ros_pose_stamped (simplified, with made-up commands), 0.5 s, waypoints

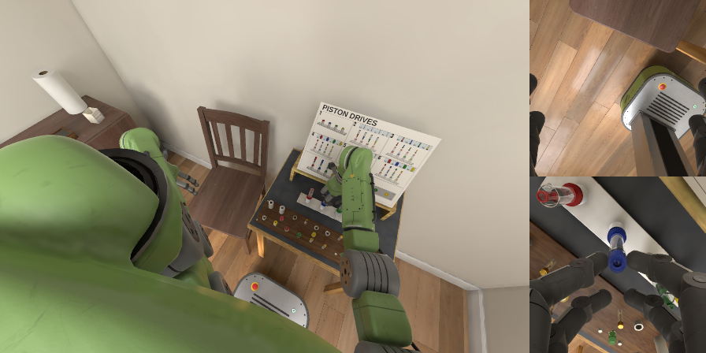R 536 -38 122, 0 0 -100, 70 -71 0, 13, tips 18 -14 147, 18 15 147, -18 13 147, -18 -14 147. L 259 504 185, 0 0 -100, 51 -86 0, 126, tips 18 74 147, 18 -74 147, -18 -74 147, -18 74 147. Base. Camera 95 35 827, 49 26 -84, 47 -88 0
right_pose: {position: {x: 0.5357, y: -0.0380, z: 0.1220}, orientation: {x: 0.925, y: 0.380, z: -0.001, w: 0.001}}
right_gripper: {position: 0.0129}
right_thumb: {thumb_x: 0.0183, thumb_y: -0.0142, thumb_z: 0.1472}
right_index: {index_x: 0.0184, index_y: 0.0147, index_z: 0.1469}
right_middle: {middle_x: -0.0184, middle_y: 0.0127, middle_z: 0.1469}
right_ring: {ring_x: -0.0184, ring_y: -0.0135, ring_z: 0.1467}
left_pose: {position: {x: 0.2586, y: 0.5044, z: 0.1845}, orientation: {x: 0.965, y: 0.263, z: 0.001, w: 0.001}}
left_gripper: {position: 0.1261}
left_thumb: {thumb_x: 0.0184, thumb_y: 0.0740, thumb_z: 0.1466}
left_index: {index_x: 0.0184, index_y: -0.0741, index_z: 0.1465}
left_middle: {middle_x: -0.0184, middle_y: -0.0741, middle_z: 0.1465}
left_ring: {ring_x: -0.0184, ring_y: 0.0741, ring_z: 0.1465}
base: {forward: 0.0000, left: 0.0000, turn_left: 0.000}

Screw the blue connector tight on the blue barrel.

right_pose: {position: {x: 0.5359, y: -0.0380, z: 0.1220}, orientation: {x: 0.925, y: 0.380, z: -0.001, w: 0.001}}
right_gripper: {position: 0.0000}
right_thumb: {thumb_x: 0.0183, thumb_y: -0.0084, thumb_z: 0.1441}
right_index: {index_x: 0.0184, index_y: 0.0033, index_z: 0.1429}
right_middle: {middle_x: -0.0184, middle_y: -0.0030, middle_z: 0.1418}
right_ring: {ring_x: -0.0184, ring_y: 0.0006, ring_z: 0.1425}
base: {forward: -0.0001, left: 0.0000, turn_left: 0.000}
